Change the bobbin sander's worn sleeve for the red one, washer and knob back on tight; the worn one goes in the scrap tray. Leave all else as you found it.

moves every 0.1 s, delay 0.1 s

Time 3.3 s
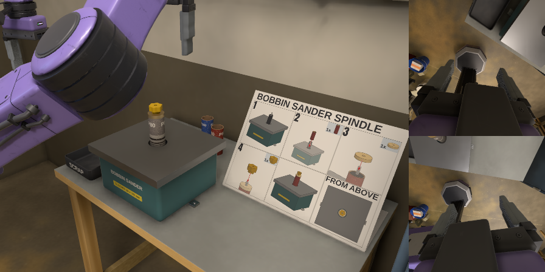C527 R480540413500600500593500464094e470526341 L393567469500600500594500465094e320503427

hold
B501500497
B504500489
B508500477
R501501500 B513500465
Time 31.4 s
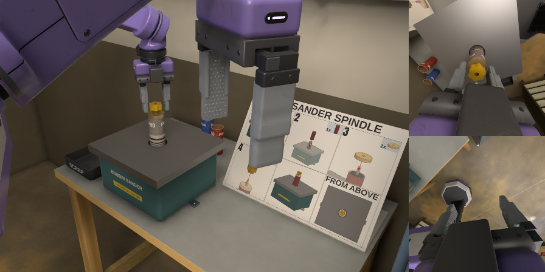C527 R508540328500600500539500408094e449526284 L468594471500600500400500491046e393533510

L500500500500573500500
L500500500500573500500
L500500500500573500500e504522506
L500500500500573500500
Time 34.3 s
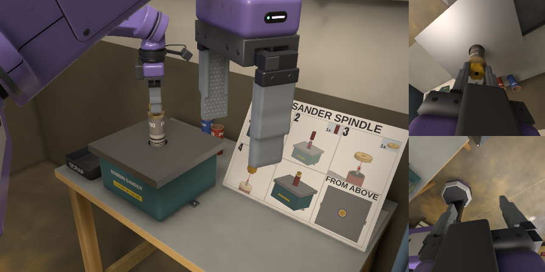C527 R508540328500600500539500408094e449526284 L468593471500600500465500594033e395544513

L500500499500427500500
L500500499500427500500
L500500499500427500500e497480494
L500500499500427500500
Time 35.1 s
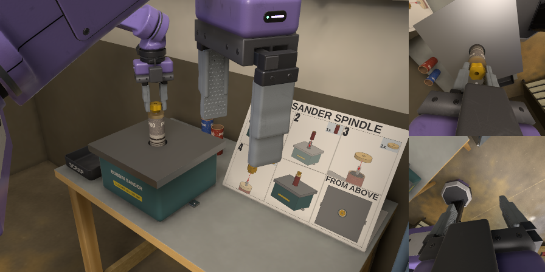C527 R507540328500600500539500408094e449526284 L467593471500600500418500443033e393530508

L501500499500427500500
L501500499500426500500e498477485
L501500499500426500500
L501500499500427500500e499476482
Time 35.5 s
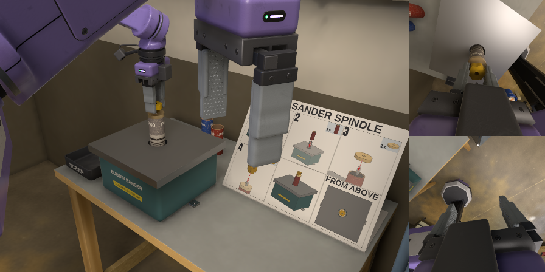C527 R507540328500600500539500408094e449526284 L467593471500600500479500402033e392522503

L501500500500427500500
L501500500500427500500e500475478
L501499500500427500500
L501499500500427500500e501475472
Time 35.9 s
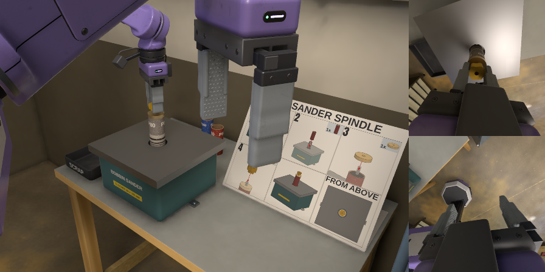C527 R507540328500600500539500408094e449526284 L467593471500600500560500420033e391513496

L501499500500427500500
L501498500500427500500e502477467
L501498500500427500500
L501498500500427500500e503480463
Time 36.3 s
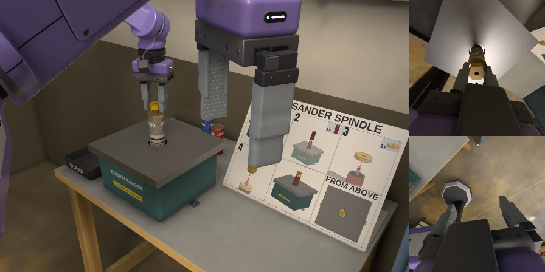C527 R507540328500600500539500408094e449526284 L467593471500600500600500493033e392505485

L500498500500427501500
L500498501500439501500e504487468
L500499501501462500500
hold
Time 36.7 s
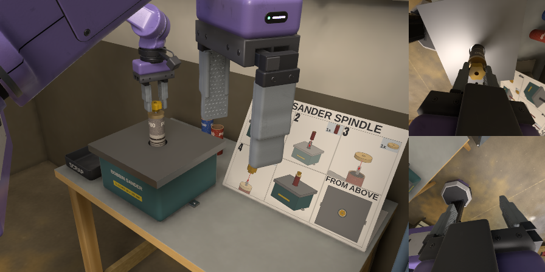C527 R508540328500600500539500408094e449526284 L468593471500600500578500563033e393500474

hold
hold
hold
L499491499500502500500
L495484499500505500500
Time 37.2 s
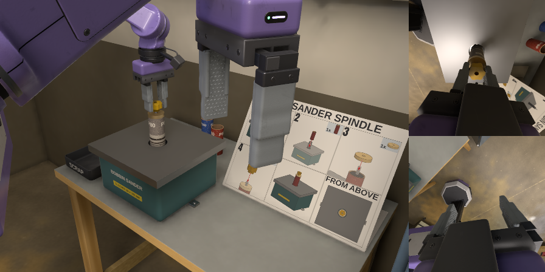C527 R508540328500600500539500408094e449526284 L467592471500600500577500563033e392499473

L479482495500512500500
L461490492500519501500e463492512
L449506489500524501500
L447523489500527501500
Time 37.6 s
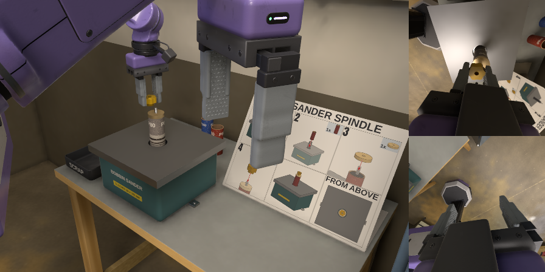C527 R508540328500600500539500408094e449526284 L458588469500600501587499549033e382497476

L457544491499528501500
L470558493499527501500e505511522
L484563496499524501500e522515520
L493558498500520500500e529516516
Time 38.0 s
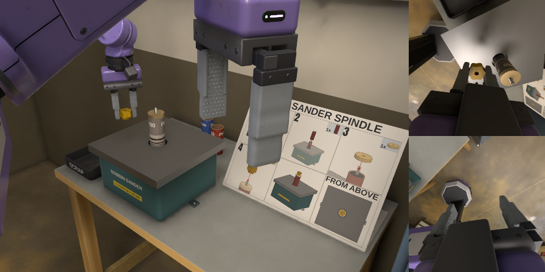C527 R507540328500600500539500408094e449526284 L446605467499600500598501519033e381499482

L497543499500513499500
L499527499500507499500
L499513499
hold
